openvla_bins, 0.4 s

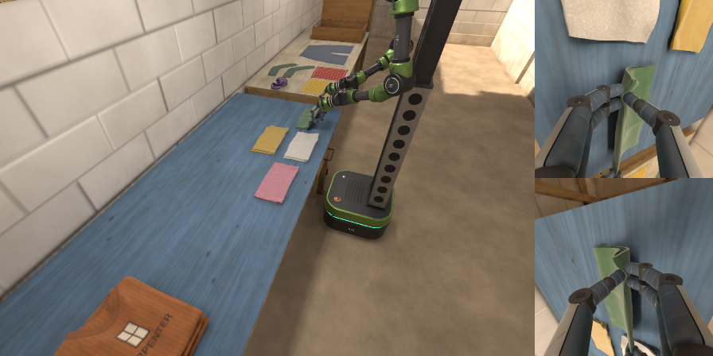R 373 -504 1835, -40 55 73, 83 55 4, 0, tips 0 -7 146, 12 10 146, -12 10 147. L 291 -367 1685, -40 56 72, -84 -55 -4, 0, tips 0 8 146, 12 -9 147, -12 -9 147. Base. Camera 1725, -2 -75 -67

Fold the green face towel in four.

148 144 132 132 119 138 0 128 128 128 128 128 128 128 128 128 149 145 131 133 119 138 0 128 128 128 128 128 128 128 128 128 128 128 128
